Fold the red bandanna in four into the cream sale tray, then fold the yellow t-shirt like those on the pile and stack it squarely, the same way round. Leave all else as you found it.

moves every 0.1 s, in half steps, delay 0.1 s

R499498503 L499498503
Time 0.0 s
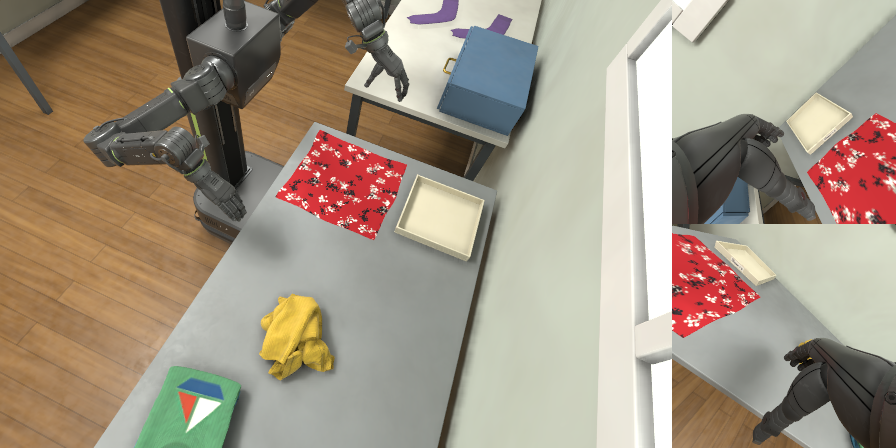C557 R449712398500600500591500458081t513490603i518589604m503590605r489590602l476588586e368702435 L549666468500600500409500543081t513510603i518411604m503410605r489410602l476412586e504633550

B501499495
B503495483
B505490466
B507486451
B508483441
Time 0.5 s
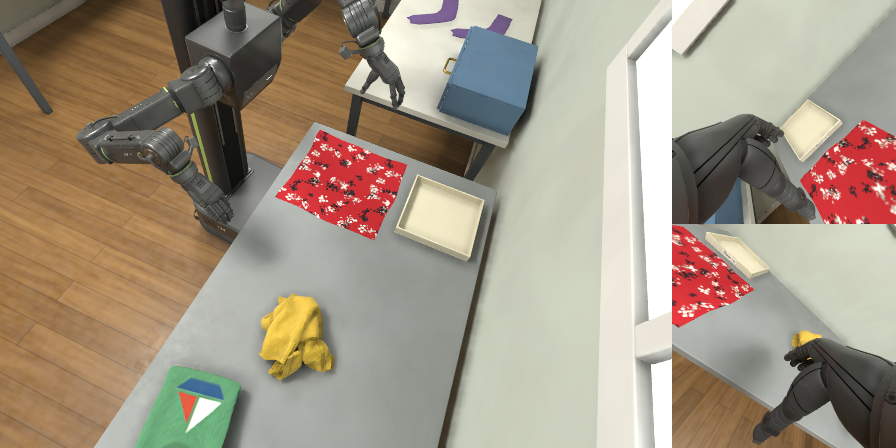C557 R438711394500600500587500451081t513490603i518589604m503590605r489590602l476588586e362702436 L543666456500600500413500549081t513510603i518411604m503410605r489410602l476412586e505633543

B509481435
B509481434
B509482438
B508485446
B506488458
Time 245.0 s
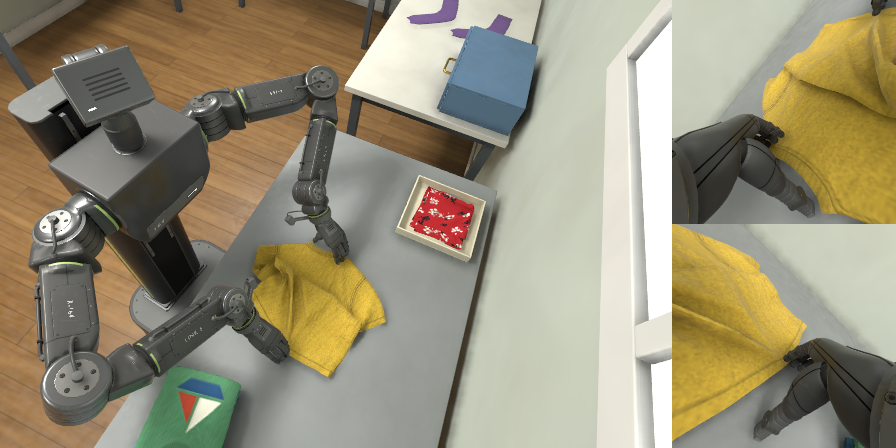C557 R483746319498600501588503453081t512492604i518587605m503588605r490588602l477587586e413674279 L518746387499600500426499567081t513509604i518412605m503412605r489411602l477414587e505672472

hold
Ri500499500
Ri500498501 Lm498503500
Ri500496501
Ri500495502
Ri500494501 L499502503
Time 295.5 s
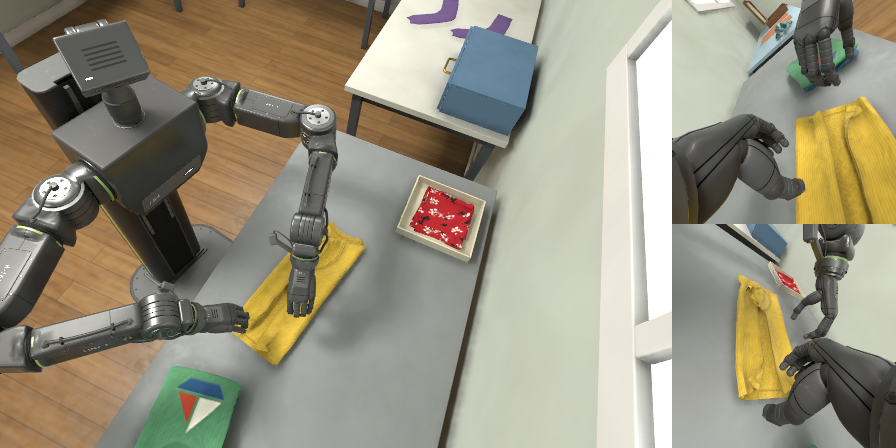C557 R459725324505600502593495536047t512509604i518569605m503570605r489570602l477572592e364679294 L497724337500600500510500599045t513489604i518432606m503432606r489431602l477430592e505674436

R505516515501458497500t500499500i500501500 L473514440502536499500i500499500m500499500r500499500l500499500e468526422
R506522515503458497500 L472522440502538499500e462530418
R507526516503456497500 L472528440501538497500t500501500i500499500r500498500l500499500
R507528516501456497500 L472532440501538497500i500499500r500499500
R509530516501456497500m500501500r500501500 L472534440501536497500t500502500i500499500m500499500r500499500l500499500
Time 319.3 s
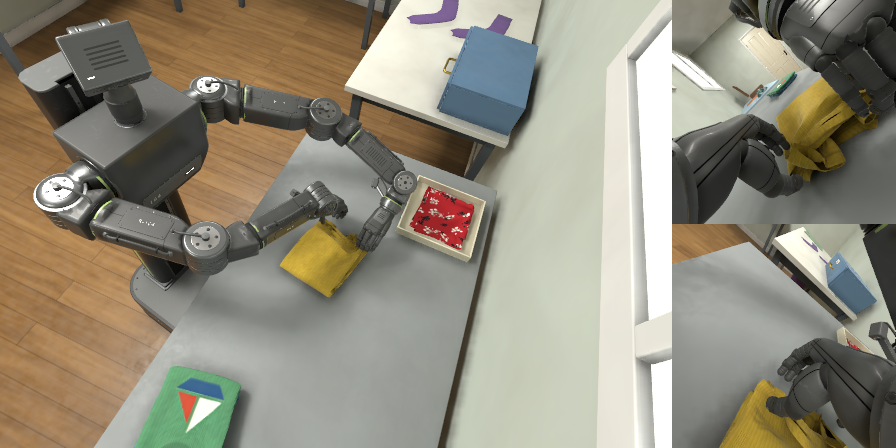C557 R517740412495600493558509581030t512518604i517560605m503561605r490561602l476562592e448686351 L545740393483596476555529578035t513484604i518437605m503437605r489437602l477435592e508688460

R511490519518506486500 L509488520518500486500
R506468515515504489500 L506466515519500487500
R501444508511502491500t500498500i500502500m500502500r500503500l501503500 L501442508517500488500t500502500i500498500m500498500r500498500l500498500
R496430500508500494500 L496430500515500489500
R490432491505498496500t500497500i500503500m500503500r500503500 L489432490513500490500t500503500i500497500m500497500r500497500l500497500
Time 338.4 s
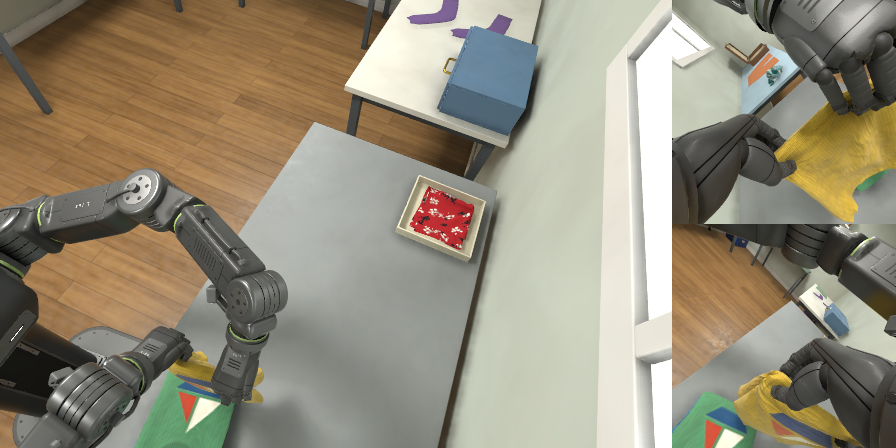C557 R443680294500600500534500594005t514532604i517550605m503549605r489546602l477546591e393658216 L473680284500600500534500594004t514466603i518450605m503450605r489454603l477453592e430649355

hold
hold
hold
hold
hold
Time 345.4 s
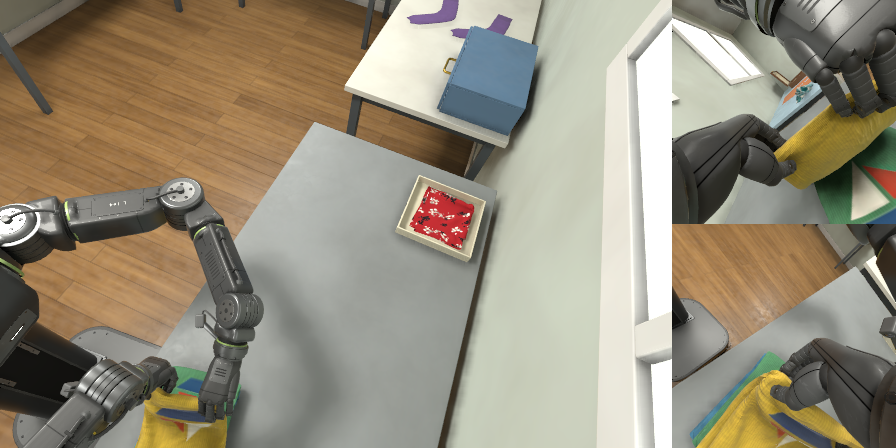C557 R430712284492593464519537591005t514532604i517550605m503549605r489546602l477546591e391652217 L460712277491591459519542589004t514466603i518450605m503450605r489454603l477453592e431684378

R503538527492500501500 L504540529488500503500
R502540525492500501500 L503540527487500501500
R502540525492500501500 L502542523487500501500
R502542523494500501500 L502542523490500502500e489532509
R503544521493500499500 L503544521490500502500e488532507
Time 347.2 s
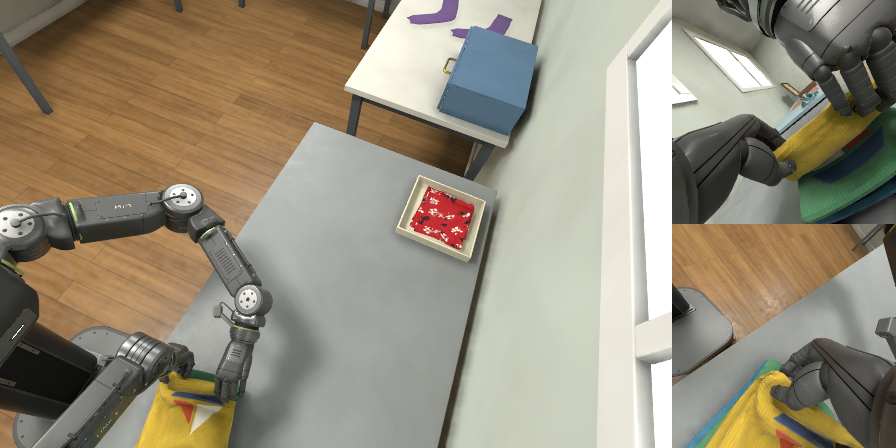C557 R432728294490588454519547586005t514532604i517550605m503549605r489546602l477546591e399659230 L463728287488583446517556581004t514466603i518450605m503450605r489454603l477453592e425698384

hold
hold
R496502502506500499500 L496502502497500499500
R495506504512500497500 L496506506
R495508504516500497500 L495510509496500500500
R495510504518500496500 L495510509
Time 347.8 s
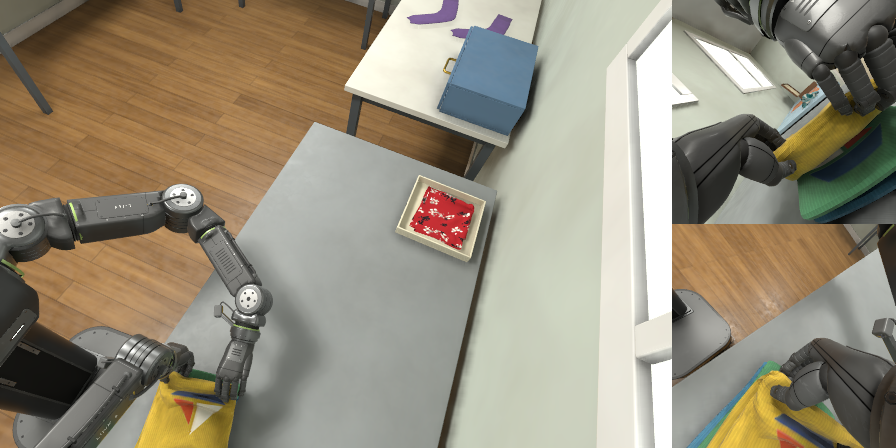C557 R431729294491590457519544588005t514532604i517550605m503549605r489546602l477546591e399660229 L463729287488582445517557581004t514466603i518450605m503450605r489454603l477453592e425699384

R495510504518500496500 L495512509496500502500e495522498
R494510507516500497500 L497510508496500502500e493524499
R495506504512500497500 L496506506
hold
hold
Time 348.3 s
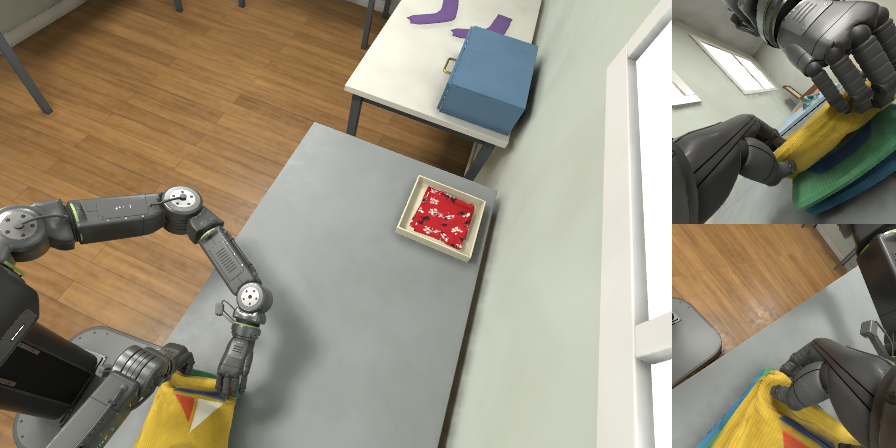C557 R431731296493594467520533592005t514532604i517550605m503549605r489546602l477546591e398663225 L462731289488581443517559579004t514466603i518450605m503450605r489454603l477453592e423702385

L497500499
hold
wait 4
R498500505 L499502503
R499502512t500512496i500492498r500499500l500501500 L499504507t500490496i499508497m501504499r500500499l499499500
R500504515t499500499i501500499m500504500r500507500l499507501 L501508513t499502500i499499499m500497500r500493500l499494500
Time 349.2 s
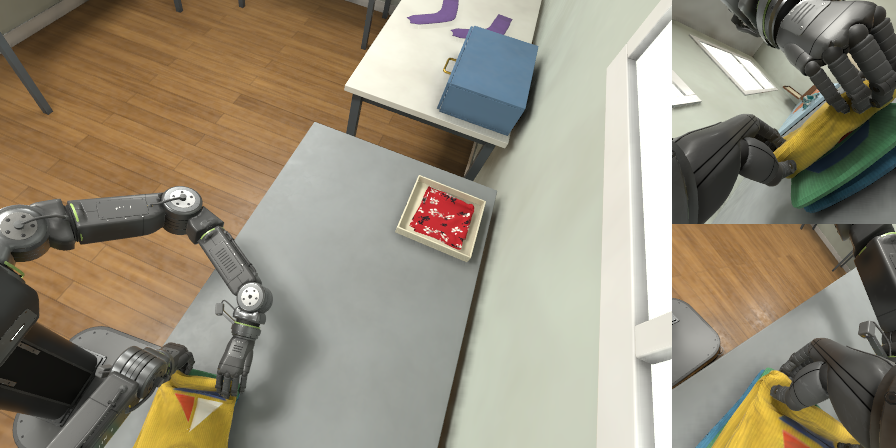C557 R431731296493594468520533592005t514532604i517550605m503549605r489546602l477546591e398663224 L462731289488581443517559579004t514466603i518450605m503450605r489454603l477453592e423703385

R500504515t499487501i501511500m500513501r500515500l499517501 L499508513t499515501i500489500m500489500r500483500l498485501
R500504511t498484501i501512500m500513501r501514500 L500506509t499517501i500487500m500488500r500485500l500484500
Rt499484500i500513500m500510500r501511500l501510500 L498502505t499517501i500488500m500490500
R501502506504500498500t500492500i500505500l501505499 L501500508505500498500t500508500i500495500m500496500r500496500l501494499
R500502511506500499500t500498500i500501500 L501500513510500498500t500502500i500499500r500498500
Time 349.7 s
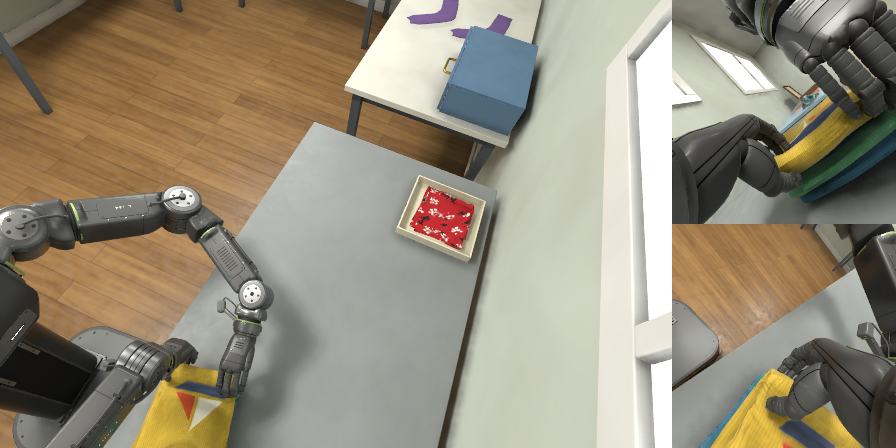C557 R432732299493594468520533592034t512516604i518563605m503562605r490562603l477562592e399664227 L463733292488581443517559579034t512484604i518437605m503437605r489438602l477437592e422703386

R503502516508500499500 L504498518514500496500
R502502519510500498500 L503498521514500498500
R502502519510500498500t500501500 L503498521514500498500
R502502519510500498500 L502498519514500498500
R502500519510500498500 L503496521515500495500
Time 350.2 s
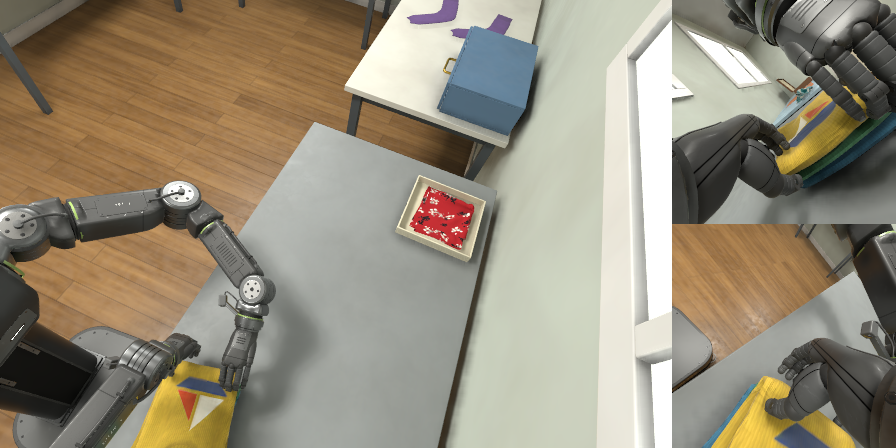C557 R433733302494596474520527594035t513516605i518563605m503563605r490563603l477564592e400666227 L464733296489586450518551584035t513484604i518437605m503437605r489437602l477435592e423701388

R503498521510500498500e503506507 L503496521515500495500
R503498521510500498500 L503496521518500496500
R503498521508500499500 L502496519518500496500
R503498521508500499500 L502494519518500496500
R501492522507500497500 L503490521518500496500
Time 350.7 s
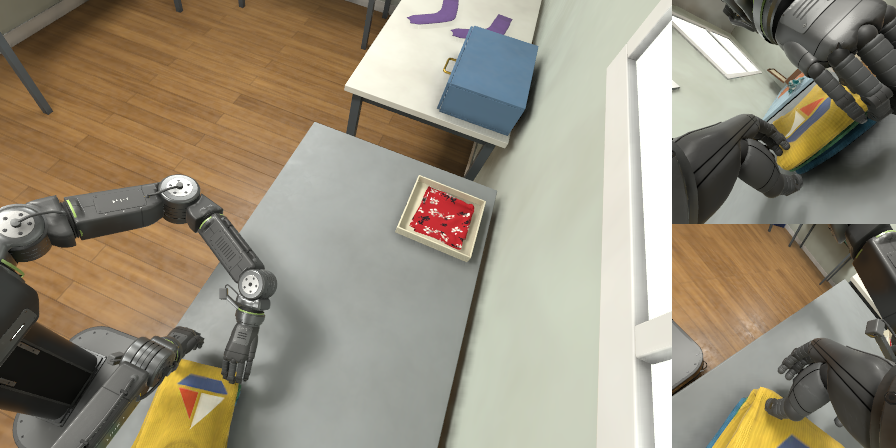C557 R434733307495598479520521596035t513516605i518563605m503563605r490563603l477564592e400668229 L465733300491591459519541589035t513484604i518437605m503437605r489437602l477435592e423697389

R500474520509500496500 L502474519520500496500
R499454518509500496500 L503454516520500496500
R498440514 L502438510520500496500e510456498
R497434508502500499500 L502434504520500496500e514452492
R496432502496500502500 L501432497518500496500
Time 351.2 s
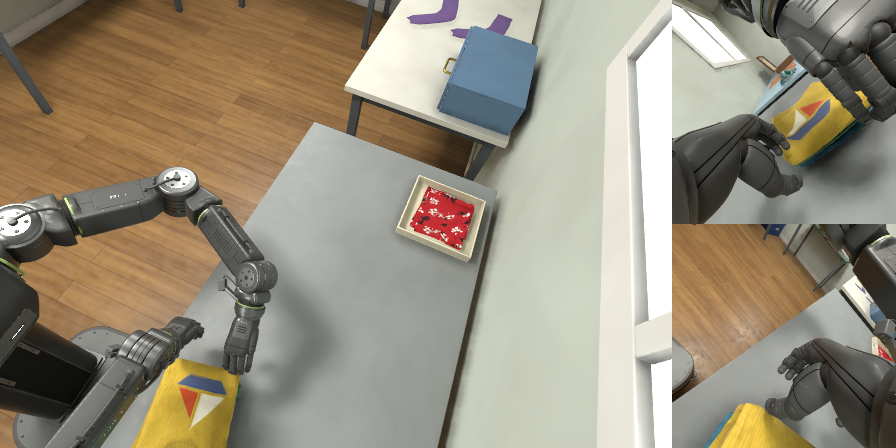C557 R434726311497599485521515597035t513516605i518563605m503563605r490563603l477564592e400666229 L466726304494596473520527594035t513484604i518437605m503437605r489437602l477435592e424690390

R495434493490500502500e494458511 L500432489516500497500
R493434488488500503500 L499430483516500497500
R490434483486500504500 L500432476514500496500
R490434476486500504500 L500432470514500496500
R490438472486500504500 L500436465514500496500
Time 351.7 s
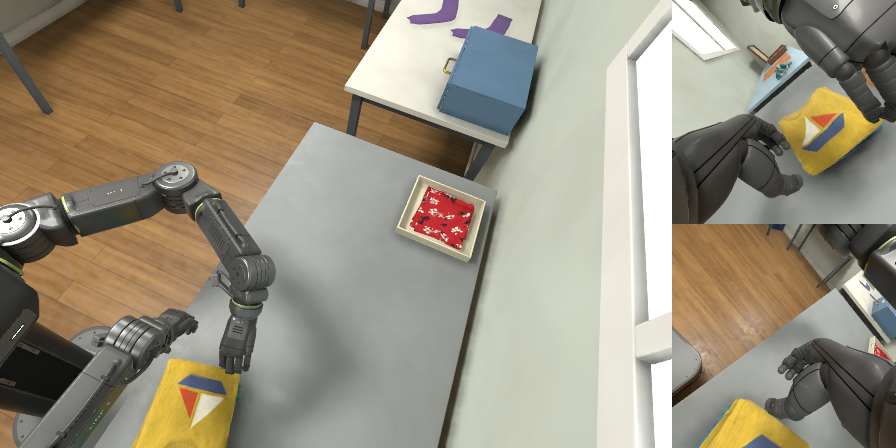C557 R433712309495597478520522595034t513516605i518563605m503563605r490563603l477564592e399658231 L467712302497599485520516597035t513484604i518437605m503437605r489437602l477435592e427681387

R492456477490500502500m500499500 L499454472510500498500
R494474485
hold
hold
hold
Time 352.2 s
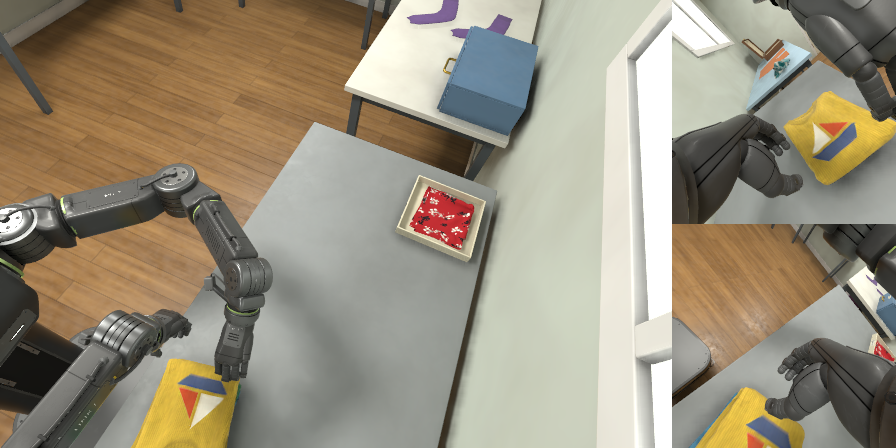C557 R432705306494596473520528594034t513516605i518563605m503562605r490563603l477564592e397653230 L467705298498599490521510597035t513484604i518437605m503437605r489437602l477435592e430677382

L497498499
hold
hold
R499500498
hold
hold
R499498498
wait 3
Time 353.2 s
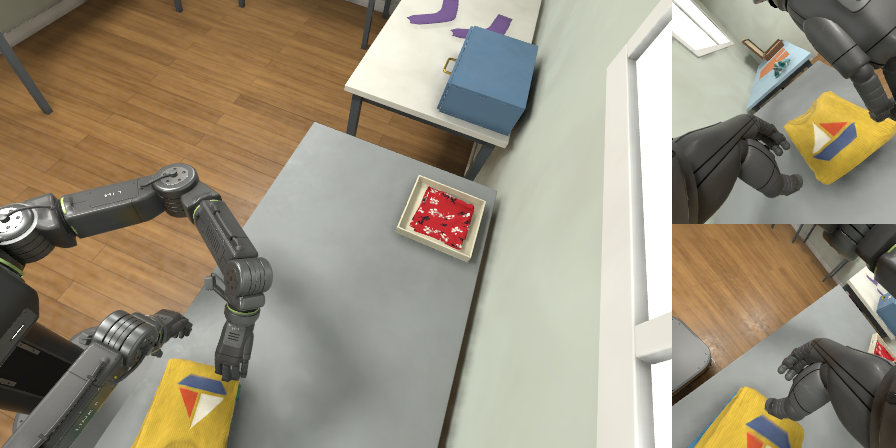C557 R433705306494596473520528594034t513516605i518563605m503562605r490563603l477564592e397653230 L467705298498599490521511597035t513484604i518437605m503437605r489437602l477435592e430677382

R487488466504512498500t500496500i500504500m500504500r500504500l500504500e484486463 L492490508500494500500t500504500i500496500m500497500r500496500l500496500
R478480435507524497500t500497500i500502500m500503500r500503500l500503500e467476429 L488482516500486500500t500503500i500497500r500497500l500497500
R469472411509532496500t500493500i500507500m500507500r500507500l500505500 L482478523502480499500t500507500i500493500m500493500r500493500l500493500
R466470403509534496500t500498500i500502500m500502500r500502500l500502500 L478476525502478499500t500502500i500498500m500498500r500498500l500498500
R467470401509536496500t500494500i500506500m500507500r500506500l500507500 L479476527502478499500t500507500i500494500m500494500r500493500l500494500
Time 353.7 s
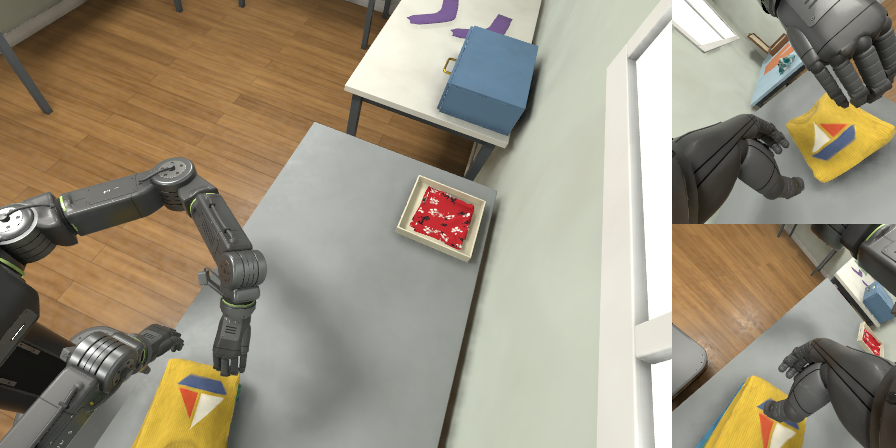C557 R430702296493597477532524592043t513511605i518567605m503567605r490568603l477569592e393650221 L465703301499599490513510599044t512489604i518432605m503432605r489432602l477429592e428676385

R470472402509536496500t500498500i500501500m500502500r500501500l500503500 L482478528502478499500t500502500i500498500m500498500r500498500l500499500
R469476400509536496500t500493500i500507500m500507500r500507500l501504500e425488409 L481480526501478502500t500507500i500493500m500493500r500493500l500495499
R469480400509536496500t500498500i500502500m500501500r500502500l500501500 L480482524501478502500t500502500i500498500m500498500r500499500l500499500
R466484399507536497500t500493500i500507500m500506500r500507499l500504499 L480482524500480500500t500507500i500494500m500494500r500494500l500495499
R466488399507534497500t500497500i500502500m500502500r500502499 L480484524502480499500t500502500i500498500m500498500r500498500l500499500
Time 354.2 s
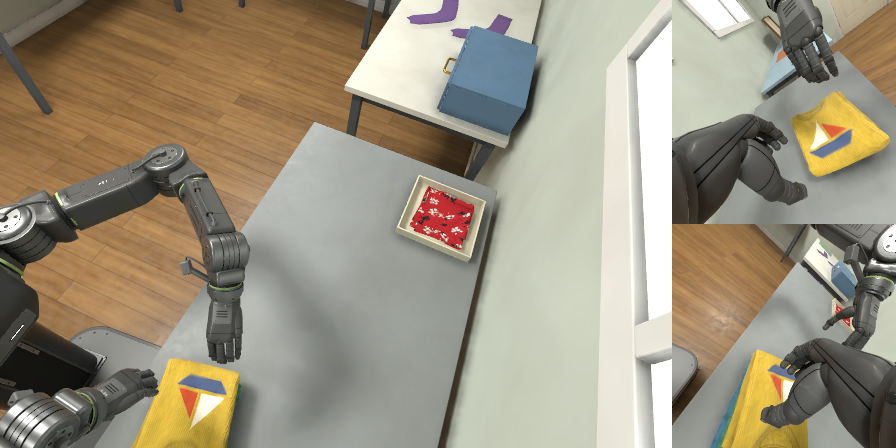C557 R424697276492599486555516582054t512506605i518573605m503573605r490574603l477575592e378647201 L462699307500600491497509600056t512495604i518426605m503426605r489426603l477424591e423674393

R469492400507530495500t500492500i500507500m500508500r500507500l500507497 L480486524500482500500t500507500i500493500m500493500r500493500l500494498
R469494400507526495500t500497500i500503500m500503500r500503500l500504499e409520433 L480488524500482500500t500502500i500498500m500498500r500498500l500498499
R469494400506524493500t500493500i500508500m500508500r500507500l500507497 L482488523500482500500t500507500i500493500m500493500r500493499l500494497
R469494400506522493500t500497500i500503500m500503500r500503500l500504498 L480488524500482500500t500503500i500498500m500497500r500497499l500497499
R469496400504522494500t500494500i500506500m500507500r500506500l500505497 L480488524501484502500t500507500i500493500m500493500r500493500l500494497
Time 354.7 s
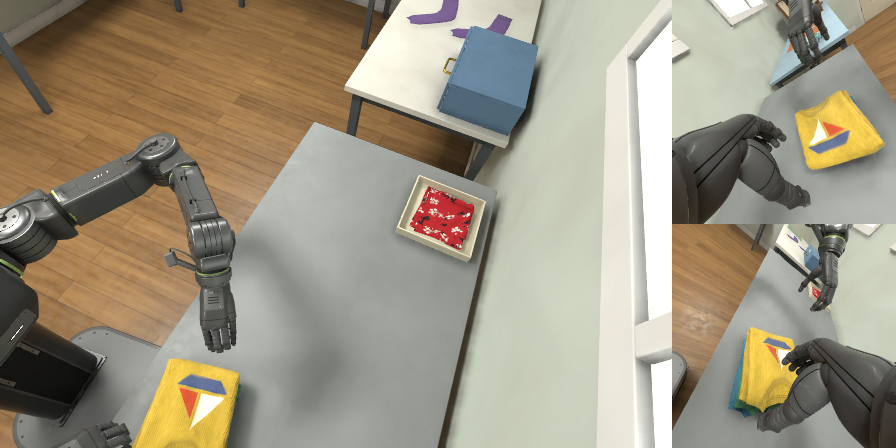C557 R417696256494600493572509569072t512497605i518582606m503581605r490582602l477582589e359651185 L458696312502600491484509598071t512502605i518419606m503419605r489419602l477421590e418673399

R471498399504522494500m500504500l500503499 L480488524501484502500t500503500i500498500m500497500r500497500
R471498399504522494500t500495499i500505499m500505500r500505500l500504498 L482490523500484500500t501505499i500495499m500495500r500495500l499495497e476490524
R471498399506522493500 L481492521500482500500
R471498399506522493500t500497499i500503499m501504500r500504500l500502499 L479494522500482500500t500504499i500496499m500495500r500496500
R471498404505522496500 L481494521500484500500l500499500
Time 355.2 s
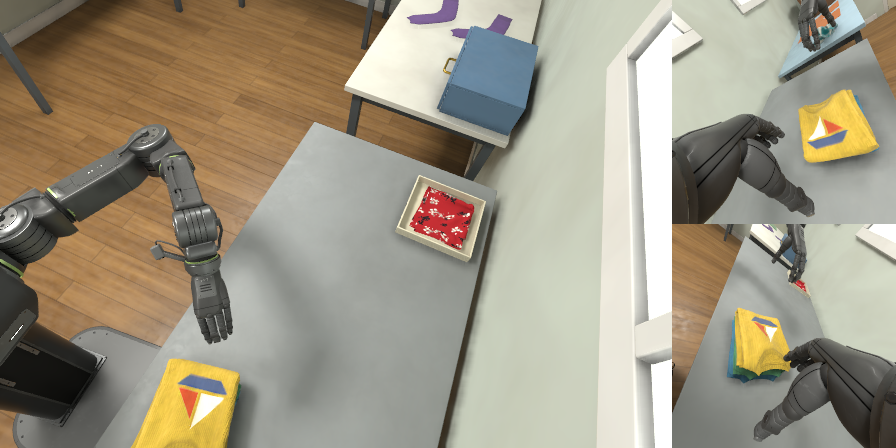C557 R412695235498600498582503557081t512491604i518588605m503588605r490588602l477587586e338660176 L455694317503600491472509596081t513509604i518413605m503413605r489412602l476414586e413671405

R478498431503516497500 L485496515
L492496508500494500500
Ll500499500
L499500503
hold
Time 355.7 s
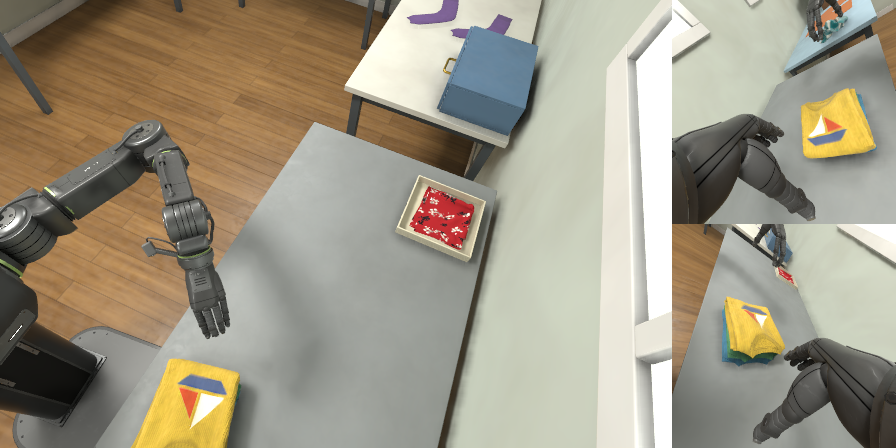C557 R408695224500600500587500550081t512490603i518589604m504590605r490590602l477588586e326666174 L453694319503600491466509594081t512511603i518411604m503410605r489410602l476413586e410671408

hold
hold
hold
R499498503 L499498503
hold
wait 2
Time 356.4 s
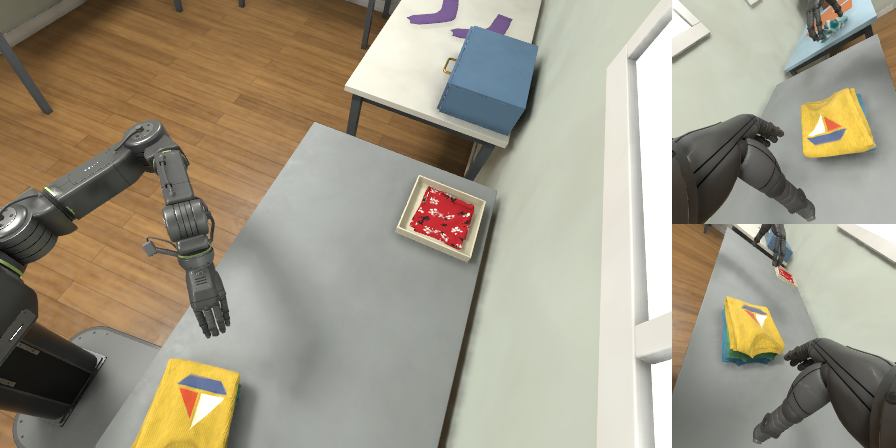C557 R409695224500600500587500550081t512490603i518589604m504590605r490590602l477588586e327666174 L453694319503600491466509594081t512511603i518411604m503410605r489410602l477414587e410671408

hold
hold
hold
hold
hold
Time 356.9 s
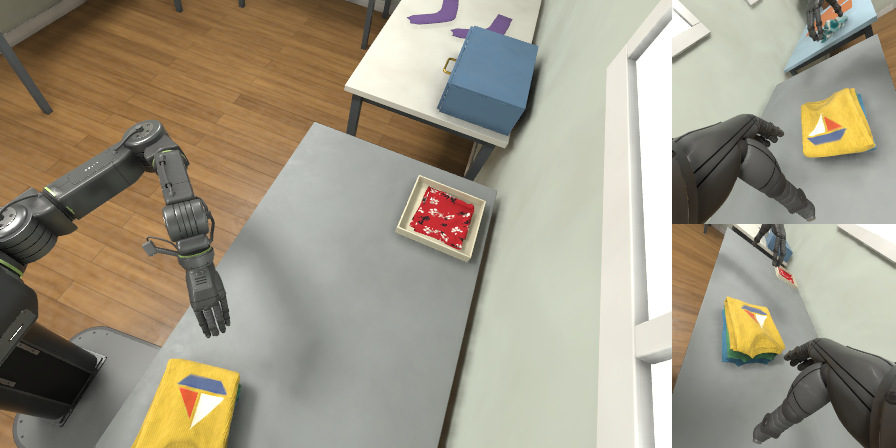C557 R409695224500600500587500550081t512490603i518589604m504590605r490590602l477588586e327666174 L453694319503600491466509594081t512511603i518411604m503410605r489410602l477414587e410671408

hold
hold
hold
hold
hold
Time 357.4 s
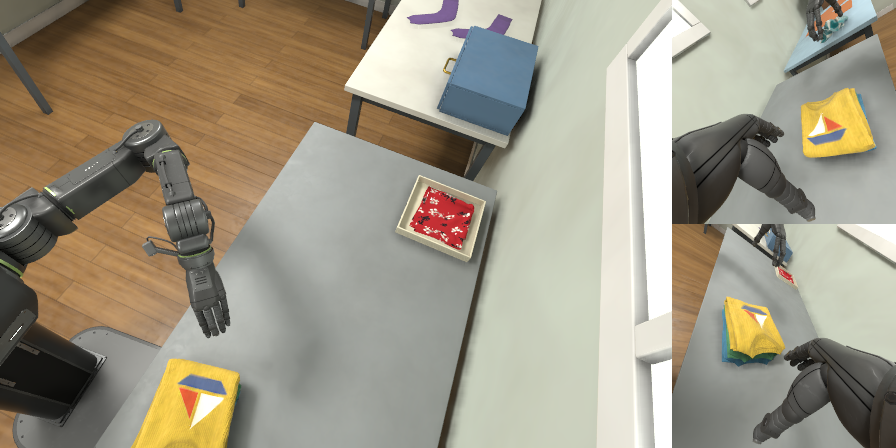C557 R409695224500600500587500550081t512490603i518589604m504590605r490590602l477588586e327666174 L453694319503600491466509594081t512511603i518411604m503410605r489410602l477414587e410671408

done
